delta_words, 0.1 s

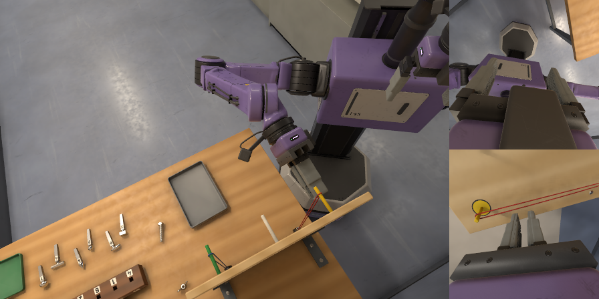R 128 536 180, 46 30 -83, -15 95 26, 16. L 344 473 351, 0 100 0, -98 0 18, 94. Camera 851, -9 88 46, 100 10 0

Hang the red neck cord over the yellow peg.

R left 10 up 6 away 19 open 10 L right 0
